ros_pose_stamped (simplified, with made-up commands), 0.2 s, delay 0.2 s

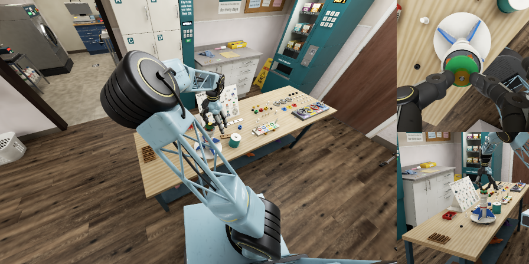R 624 25 292, 0 0 -100, -65 -76 0, 20, tips 0 -24 176, 30 94 176, 0 19 177, -30 100 174. Base. Camera 19 192 877, 67 -10 -74, -14 -99 0
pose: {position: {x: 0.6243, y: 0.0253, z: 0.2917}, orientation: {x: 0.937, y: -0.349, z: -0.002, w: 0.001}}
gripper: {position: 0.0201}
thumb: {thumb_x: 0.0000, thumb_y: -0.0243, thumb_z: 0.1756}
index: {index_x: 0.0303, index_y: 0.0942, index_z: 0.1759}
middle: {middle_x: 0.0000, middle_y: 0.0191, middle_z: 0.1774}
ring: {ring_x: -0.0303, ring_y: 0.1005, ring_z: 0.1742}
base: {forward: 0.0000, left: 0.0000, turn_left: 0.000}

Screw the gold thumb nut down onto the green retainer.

pose: {position: {x: 0.6242, y: 0.0262, z: 0.2926}, orientation: {x: 0.734, y: -0.680, z: -0.001, w: 0.000}}
gripper: {position: 0.0054}
thumb: {thumb_x: 0.0000, thumb_y: -0.0099, thumb_z: 0.1701}
middle: {middle_x: 0.0000, middle_y: -0.0003, middle_z: 0.1694}
ring: {ring_x: -0.0303, ring_y: 0.1001, ring_z: 0.1744}
